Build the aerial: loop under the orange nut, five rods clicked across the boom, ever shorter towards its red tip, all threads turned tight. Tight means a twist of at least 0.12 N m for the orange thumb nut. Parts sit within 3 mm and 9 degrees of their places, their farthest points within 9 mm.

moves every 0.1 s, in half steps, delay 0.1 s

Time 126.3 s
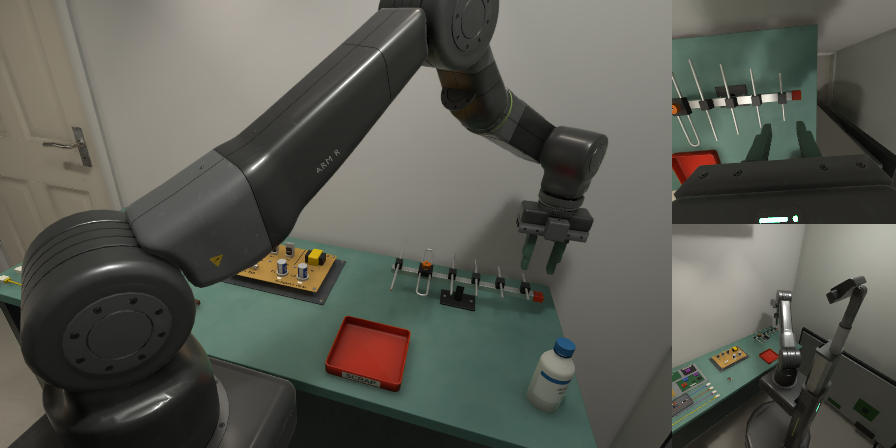C528 R600603401500600500596500471035e527496368

R476474427
R481486445
R488492465
R493498482
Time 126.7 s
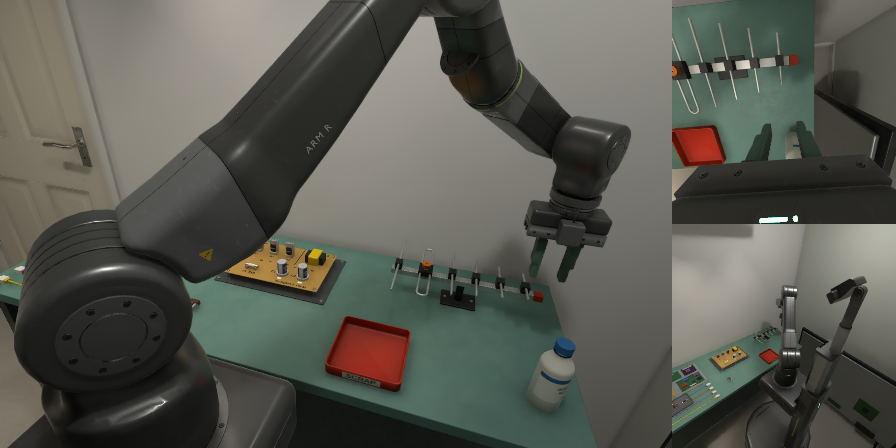C528 R595597386500600500596500471035e523485360

R498498494
hold
hold
hold
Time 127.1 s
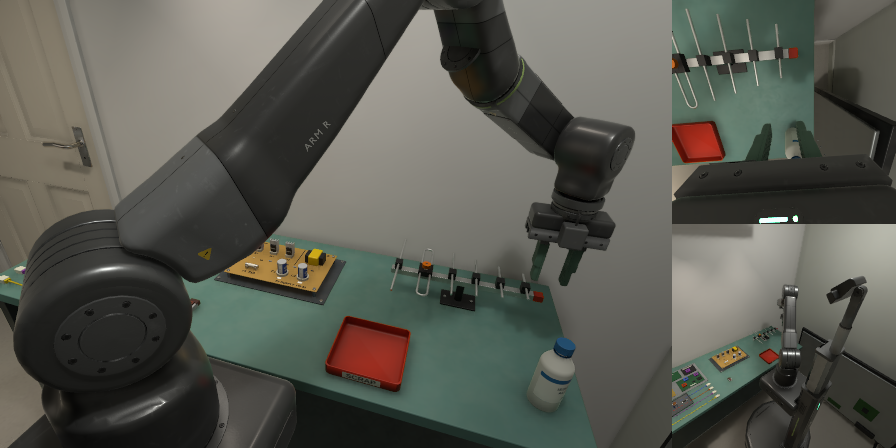C528 R594597384500600500596500471035e523484359

hold
hold
hold
hold
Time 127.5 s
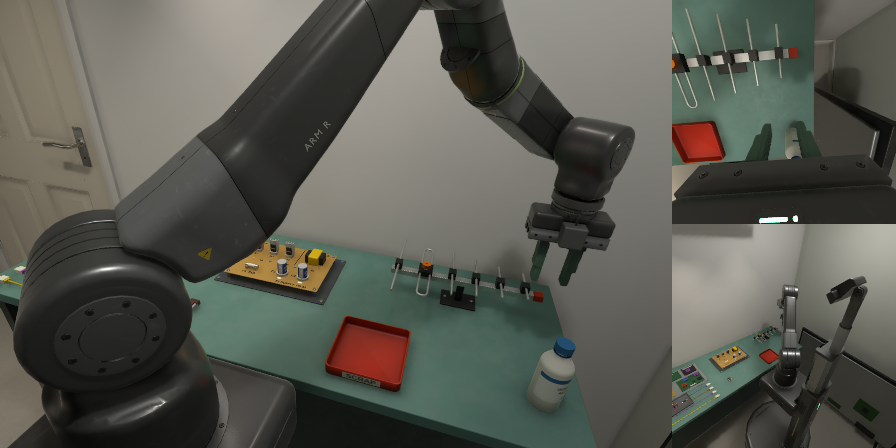C528 R594597384500600500596500471035e523484359

hold
hold
hold
hold
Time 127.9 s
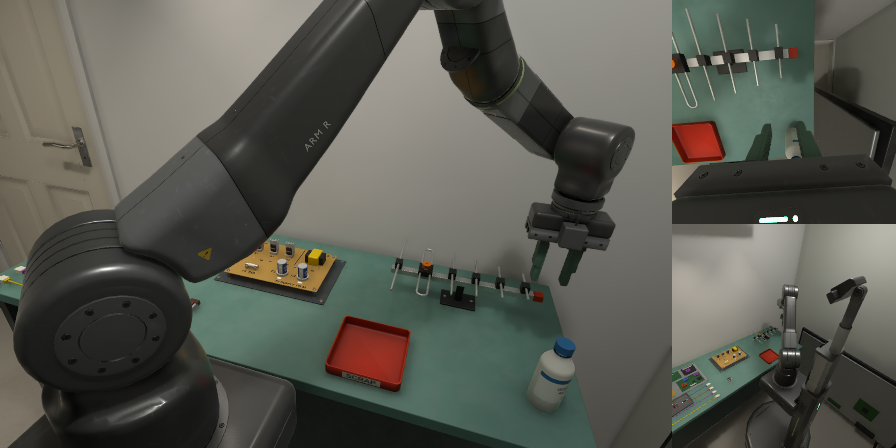C528 R594597384500600500596500471035e523484359

done
